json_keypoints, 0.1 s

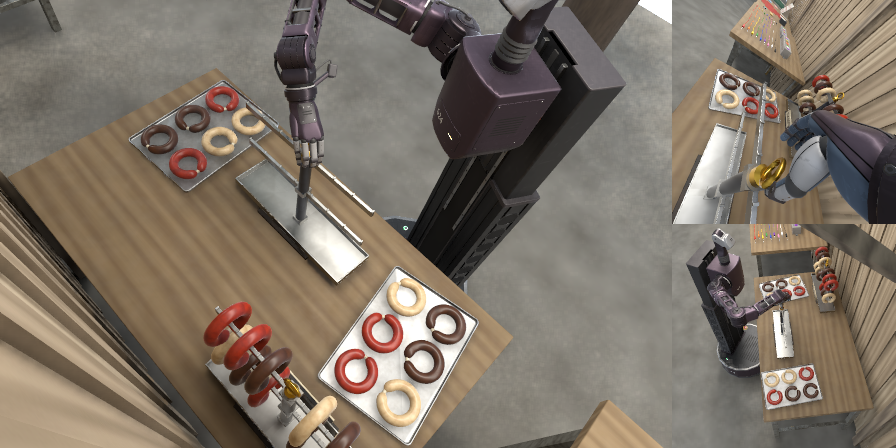R 433 -12 344, 0 0 -100, -5 100 0, 56, tips 7 5 103, 18 73 105, 3 74 105, -10 75 102, -23 74 92. Base. Camera 650 608 1158, -23 -45 -86, -96 27 12
{"arm": {"points": [432.3, -12.5, 463.8, 434.5, -50.3, 343.7, 430.7, 26.0, 343.9], "thumb": [7.1, 4.6, 103.4], "index": [17.5, 73.2, 105.4], "middle": [3.2, 74.0, 105.2], "ring": [-10.4, 74.5, 102.2], "little": [-23.1, 74.2, 92.0]}, "base": [0.0, 0.0, 0.000]}

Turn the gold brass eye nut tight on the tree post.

{"arm": {"points": [417.9, -7.7, 464.3, 420.1, -46.9, 344.2, 416.3, 32.4, 344.5], "thumb": [13.1, 1.1, 104.0], "index": [17.6, 72.4, 105.6], "middle": [3.2, 73.8, 105.2], "ring": [-10.5, 74.3, 102.2], "little": [-23.4, 75.3, 91.2]}}
